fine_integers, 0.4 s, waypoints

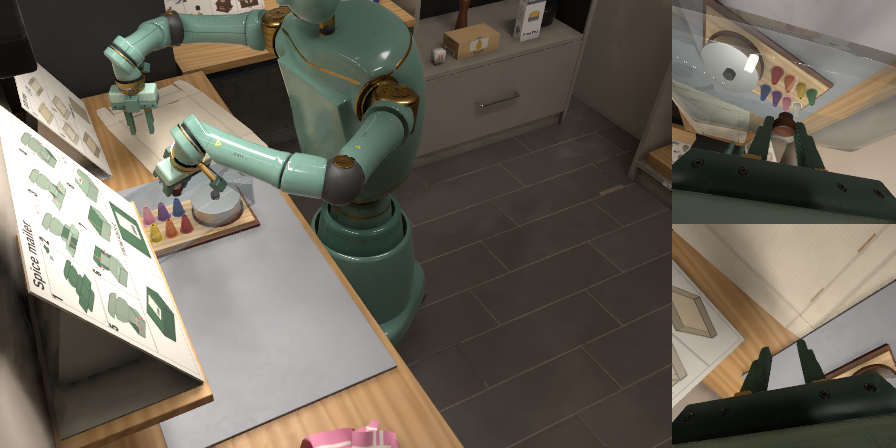R 521 -262 141, -1 0 -100, -87 50 0, 36. L 572 84 202, 11 -52 -85, 98 22 0, 29. Base. Camera 905 1193 1084, -42 -61 -67, -82 57 0
52098,-26198,14138,15699,-27138,16,3554,57209,8434,20236,16685,20834,-4799,2927,0,0,0

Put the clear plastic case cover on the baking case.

52078,-26200,14150,15703,-27144,6,3554,53532,535,19745,20503,17847,-5961,1928,-2,-19,0
